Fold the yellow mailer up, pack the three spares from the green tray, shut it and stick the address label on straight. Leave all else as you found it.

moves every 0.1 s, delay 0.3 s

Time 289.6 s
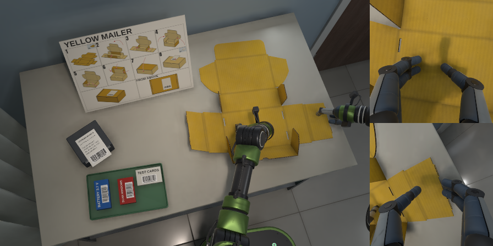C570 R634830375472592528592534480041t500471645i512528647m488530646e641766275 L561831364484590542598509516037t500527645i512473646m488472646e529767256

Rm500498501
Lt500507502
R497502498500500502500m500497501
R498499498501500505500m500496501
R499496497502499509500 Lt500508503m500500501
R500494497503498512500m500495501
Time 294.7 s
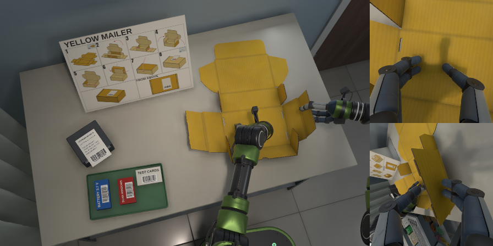C570 R612804368438575523573566483040t500471645i512528647m488527646e638767269 L561831364484590541598509517041t500530645i512473646m488472647e529767256

R519479514498496485500m500499500 Lt500511502
R491476523498491478500m500501500
R464489533498487473500m500502500
R449504540498485471500
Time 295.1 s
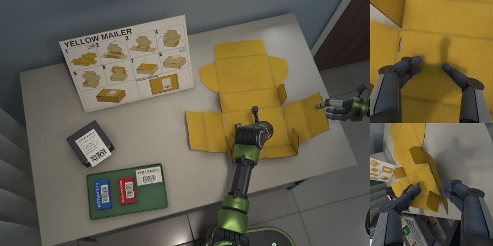C570 R625801371443579522578560482039t500471645i512528647m488526646e642766274 L561831364484590541598509517040t500530645i512473646m488472647e529767256

R441518544498485471500
R439523546499484470500
R438525546499485470500
R441524543499485472500
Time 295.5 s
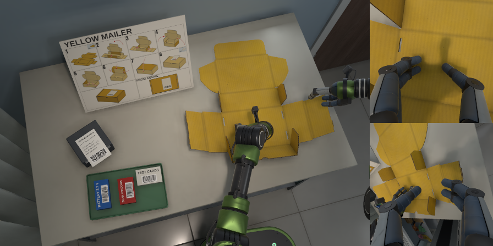C570 R613801383467594512594534494040t500471645i512528647m488528646e638761289 L561831364484590541598510517040t500529645i512473646m488472647e529767256

R456517531500489480500 Lt500511503
R475509517
R491503505501498495500
R499501501
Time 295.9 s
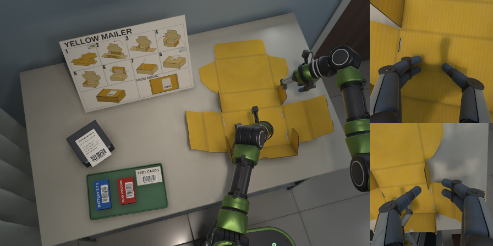C570 R595809397495600507599504509040t500471645i512528647m488528646e626748309 L561831364484590541598509517040t500530645i512473646m488472647e529767256

hold
hold
Lt500511501
hold
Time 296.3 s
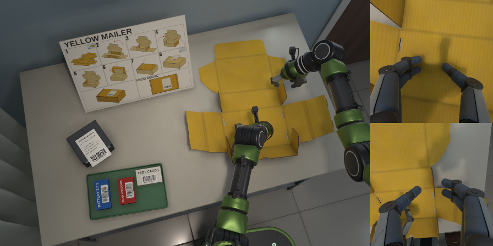C570 R593810398500600507599499511040t500471645i512528647m488528646e624746311 L561831364485590542598509517040t500529646i512473646m488472647e529767256

hold
Lt500510501
R501500499
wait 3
R501511500t500504500i500495500m500496500
R501522501t500505500
R502531501500499501500t500505500i500495500m500496500
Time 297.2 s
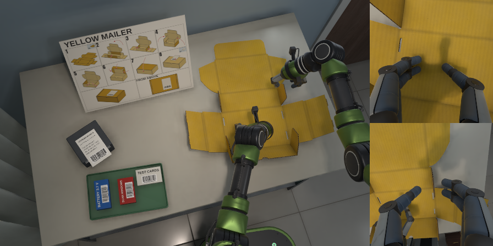C570 R593810398500600507599500511040t500471645i512528647m488528646e624746311 L561831364484590541598509517040t500530645i512473646m488472647e529767256

R502533501t500505500i500495500m500496500 Lt500509502
R502525500t500505500i500495500m500496500
R501514499500500500500t500505500i500495500m500496500
Rt500505500i500495500m500496500
